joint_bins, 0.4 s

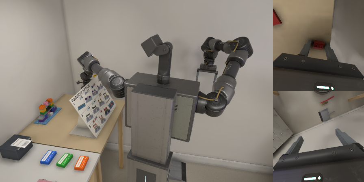R joints 130 18 -122 87 -74 38 153, 563 -205 277, 0 0 -100, 0 100 0, 110. L joints -59 118 4 66 -38 34 4, 412 737 16, 0 0 -100, 100 -10 0, 48. Torso joints 671. Base. Camera -829 -187 833, 84 32 -45, 36 -93 1

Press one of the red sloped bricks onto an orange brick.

128 128 128 128 128 128 128 255 128 128 128 128 128 128 128 18 128 128 128 128
